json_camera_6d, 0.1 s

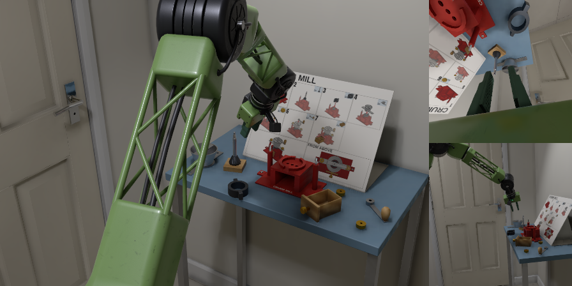R 96 -31 1496, -18 55 81, -73 48 -49, 30. Base. Camera 832, -3 -89 -45
{"arm": {"position": [0.096, -0.031, 1.496], "rotation": [0.659, 0.682, -0.316, -0.729, 0.478, -0.489], "gripper": 0.030}, "base": [0.000, 0.000, 0.000]}

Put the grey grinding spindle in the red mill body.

{"arm": {"position": [0.083, -0.040, 1.548], "rotation": [0.497, 0.807, -0.318, -0.832, 0.339, -0.440], "gripper": 0.030}, "base": [0.000, 0.000, 0.000]}
